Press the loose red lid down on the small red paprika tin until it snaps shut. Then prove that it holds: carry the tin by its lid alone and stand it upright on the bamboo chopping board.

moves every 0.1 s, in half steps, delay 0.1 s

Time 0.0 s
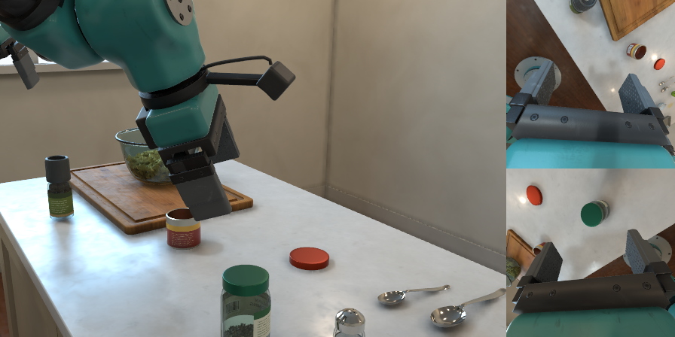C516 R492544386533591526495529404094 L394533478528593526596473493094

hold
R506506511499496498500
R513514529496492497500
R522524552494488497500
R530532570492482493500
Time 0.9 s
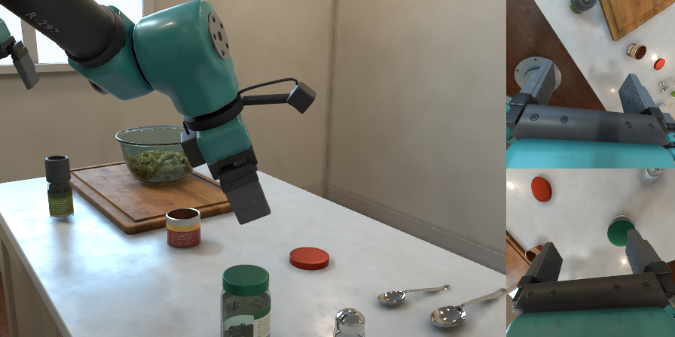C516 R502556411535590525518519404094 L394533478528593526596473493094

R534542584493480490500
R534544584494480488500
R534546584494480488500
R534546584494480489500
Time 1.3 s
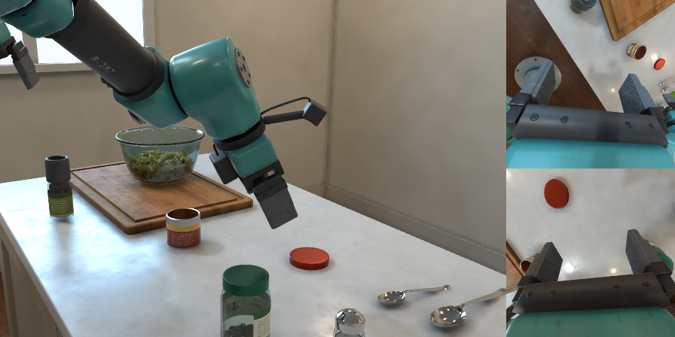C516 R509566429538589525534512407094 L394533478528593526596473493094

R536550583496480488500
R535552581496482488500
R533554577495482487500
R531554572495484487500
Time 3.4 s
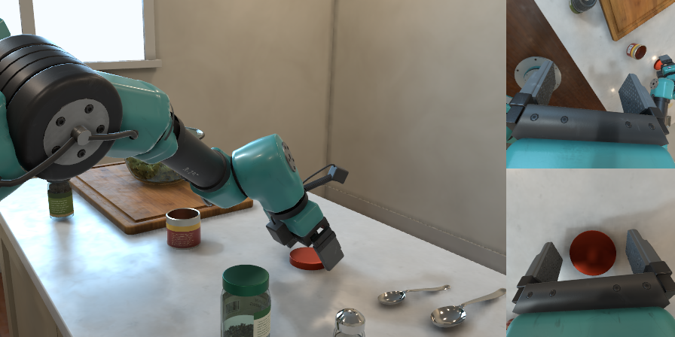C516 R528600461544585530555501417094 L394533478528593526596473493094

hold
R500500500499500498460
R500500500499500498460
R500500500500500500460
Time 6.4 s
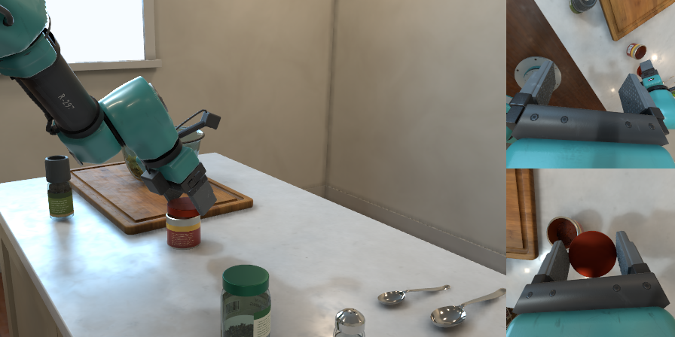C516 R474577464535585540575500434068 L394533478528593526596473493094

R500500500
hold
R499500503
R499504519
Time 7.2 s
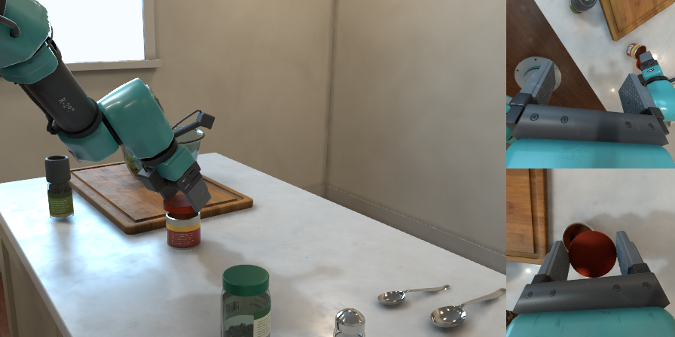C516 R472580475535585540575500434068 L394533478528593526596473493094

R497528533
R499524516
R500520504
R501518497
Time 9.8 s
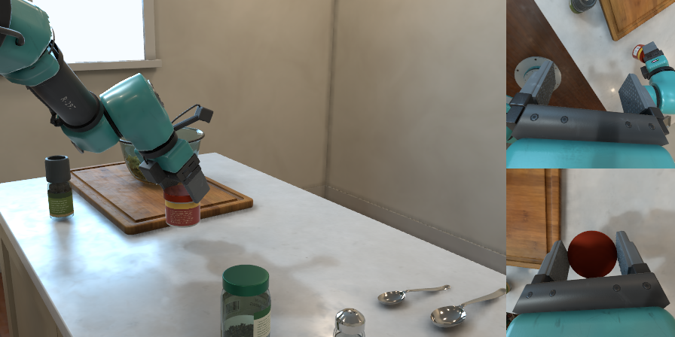C516 R471578481534585540576500435068 L394533478528593526596473493094

R484486583500484500500
R480492592500480500500
R479494594500480500500
R482498591500482500500
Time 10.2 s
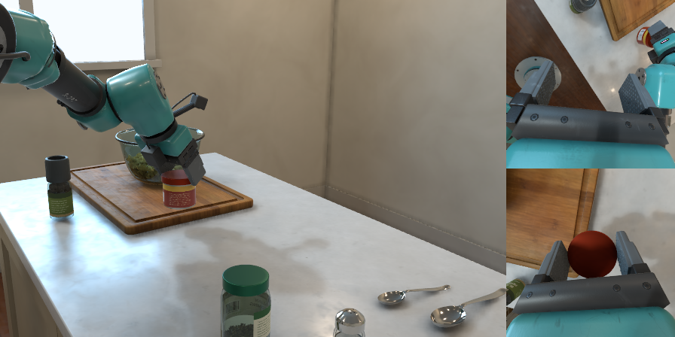C516 R467575500528585545585500447068 L394533478528593526596473493094

R483502585501482497500
R486512577502484499500
R487524566502486499500
R490532546500490500500
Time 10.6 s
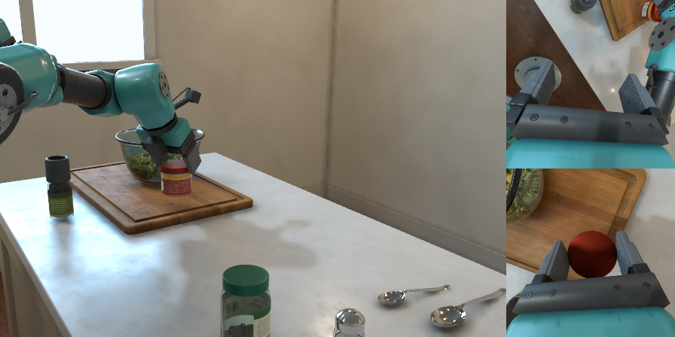C516 R462577518522585548591500459068 L394533478528593526596473493094

R496532522500494500500
R501526506
R501520502
R498514501
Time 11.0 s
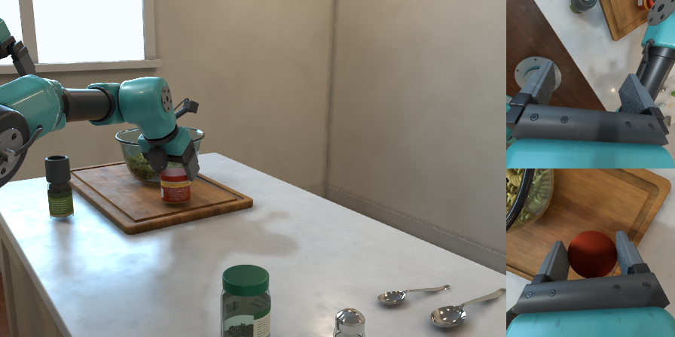C516 R461584523520585549593500462068 L394533478528593526596473493094

R500504500
hold
hold
R500504500500500500514
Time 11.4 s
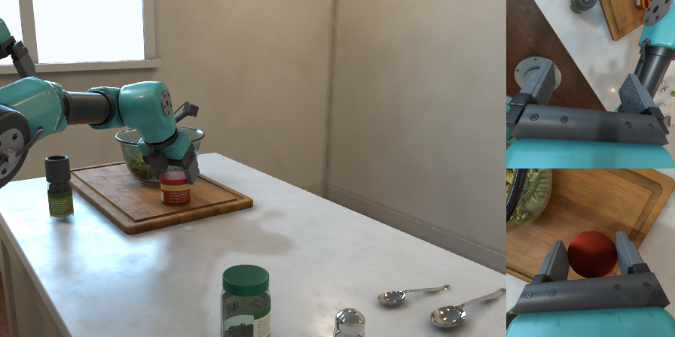C516 R461584523520585549593500462068 L394533478528593526596473493094

hold
hold
hold
R501494497
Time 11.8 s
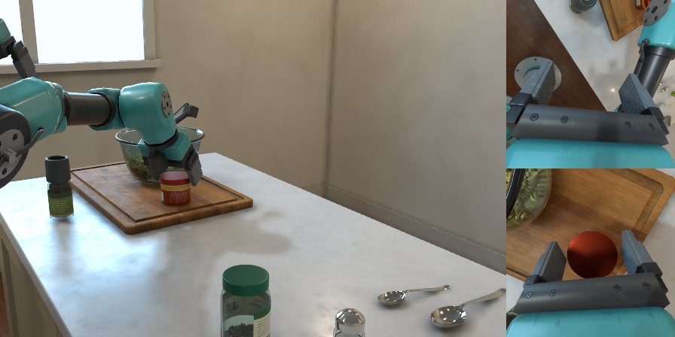C516 R461585523520585549593500462082 L394533478528593526596473493094

R501478493
R505460484
R522448464
R540450447500500500512
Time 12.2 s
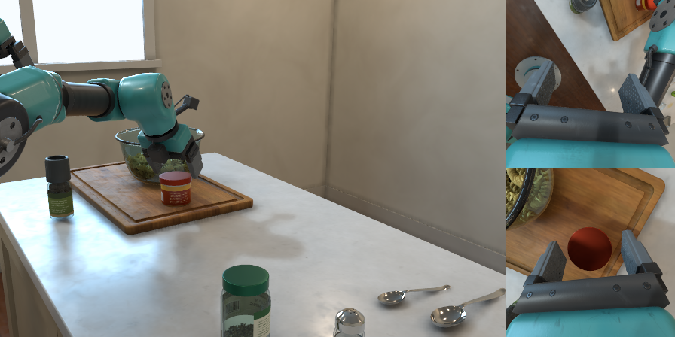C516 R463577519520585549593500462082 L394533478528593526596473493094

R549456438
R548466441
R540476452
R526486468
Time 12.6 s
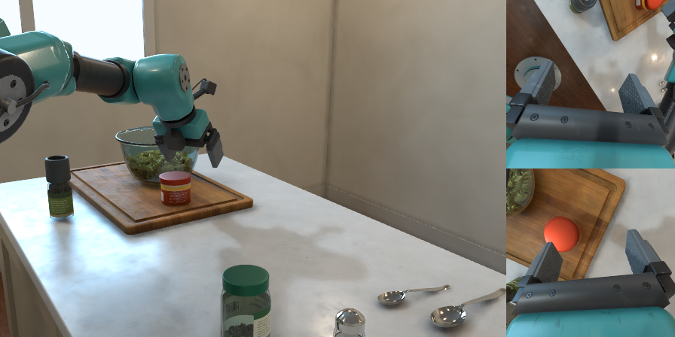C516 R473570508520585549593500462094 L394533478528593526596473493094

R514492484
hold
hold
hold
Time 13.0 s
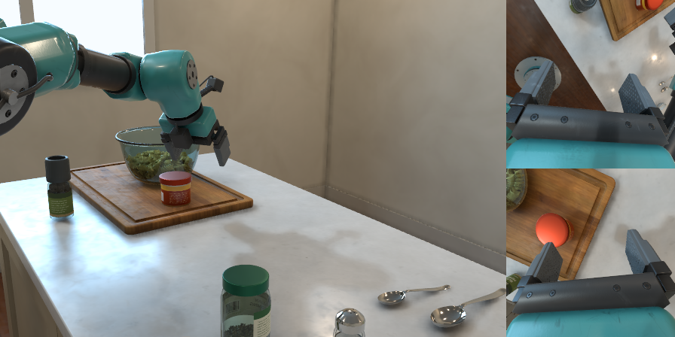C516 R476568505520585549593500462094 L394533478528593526596473493094

hold
hold
hold
hold
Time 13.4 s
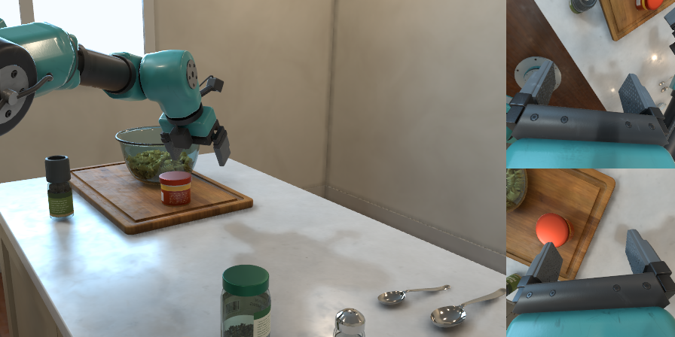C516 R476568505520585549593500462094 L394533478528593526596473493094

hold
hold
hold
hold
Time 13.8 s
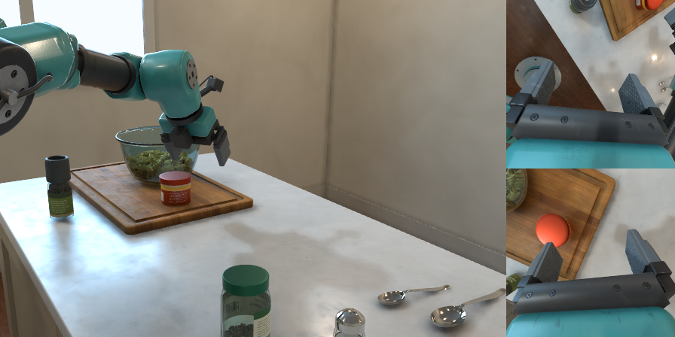C516 R476568505520585549593500462094 L394533478528593526596473493094

done
